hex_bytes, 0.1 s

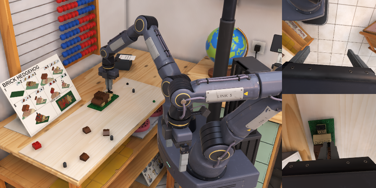R -170 924 1675, 0 100 0, 88 0 -48, 8. L 119 683 805, 0 100 0, 26 0 -97, 110. Base. Camera 1021, 1 50 87, 100 -1 0

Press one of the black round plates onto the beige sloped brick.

7FF7FE83F800800800FF4800800800800800800000800800800
